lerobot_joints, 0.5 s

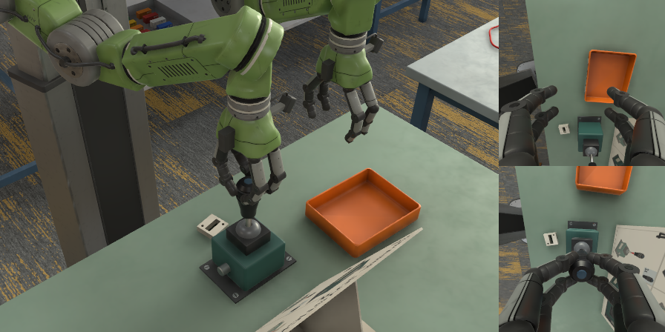R joints -4 -26 80 60 116 152 131, 461 -173 186, 0 0 -100, 98 -18 0, 10, tips 21 -12 144, 18 15 145, -18 13 145, -18 -13 145. L joints -18 -5 56 68 104 165 -73, 486 70 182, 0 0 -100, 97 -26 0, 75, tips 18 45 147, 18 -45 147, -18 -45 147, -18 45 147. Torso joints 830. Base. Camera 854 -740 827, -43 62 -65, 82 57 0
{"right_j1.pos": -4.0, "right_j2.pos": -25.5, "right_j3.pos": 80.0, "right_j4.pos": 59.9, "right_j5.pos": 116.4, "right_j6.pos": 151.7, "right_j7.pos": 131.0, "right_grip.pos": 8, "right_thumb_x.pos": 20.7, "right_thumb_y.pos": -11.8, "right_thumb_z.pos": 144.4, "right_index_x.pos": 18.4, "right_index_y.pos": 14.7, "right_index_z.pos": 145.3, "right_middle_x.pos": -18.4, "right_middle_y.pos": 12.5, "right_middle_z.pos": 145.1, "right_ring_x.pos": -18.4, "right_ring_y.pos": -13.2, "right_ring_z.pos": 145.2, "left_j1.pos": -17.6, "left_j2.pos": -5.4, "left_j3.pos": 56.1, "left_j4.pos": 67.9, "left_j5.pos": 104.4, "left_j6.pos": 165.1, "left_j7.pos": -72.9, "left_grip.pos": 59, "left_thumb_x.pos": 18.4, "left_thumb_y.pos": 45.2, "left_thumb_z.pos": 147.0, "left_index_x.pos": 18.4, "left_index_y.pos": -45.3, "left_index_z.pos": 146.6, "left_middle_x.pos": -18.4, "left_middle_y.pos": -45.3, "left_middle_z.pos": 146.6, "left_ring_x.pos": -18.4, "left_ring_y.pos": 45.3, "left_ring_z.pos": 146.6, "t1.pos": 830.2, "forward.pos": 0.0, "left.pos": 0.0, "turn_left.pos": 0.0}

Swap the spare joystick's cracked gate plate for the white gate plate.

{"right_j1.pos": -3.8, "right_j2.pos": -29.3, "right_j3.pos": 88.5, "right_j4.pos": 52.3, "right_j5.pos": 122.0, "right_j6.pos": 145.4, "right_j7.pos": 72.7, "right_grip.pos": 0, "right_thumb_x.pos": 18.6, "right_thumb_y.pos": 1.6, "right_thumb_z.pos": 138.7, "right_index_x.pos": 18.4, "right_index_y.pos": -9.2, "right_index_z.pos": 134.5, "right_middle_x.pos": -18.4, "right_middle_y.pos": -9.2, "right_middle_z.pos": 134.2, "right_ring_x.pos": -18.4, "right_ring_y.pos": 8.6, "right_ring_z.pos": 134.3, "left_j1.pos": -17.6, "left_j2.pos": -5.7, "left_j3.pos": 56.6, "left_j4.pos": 67.7, "left_j5.pos": 104.3, "left_j6.pos": 165.2, "left_j7.pos": -72.9, "left_grip.pos": 60, "left_thumb_x.pos": 18.4, "left_thumb_y.pos": 45.0, "left_thumb_z.pos": 147.0, "left_index_x.pos": 18.4, "left_index_y.pos": -45.7, "left_index_z.pos": 146.6, "left_middle_x.pos": -18.4, "left_middle_y.pos": -45.7, "left_middle_z.pos": 146.6, "left_ring_x.pos": -18.4, "left_ring_y.pos": 45.7, "left_ring_z.pos": 146.6, "t1.pos": 828.7, "forward.pos": 0.1, "left.pos": -0.1, "turn_left.pos": 0.0}
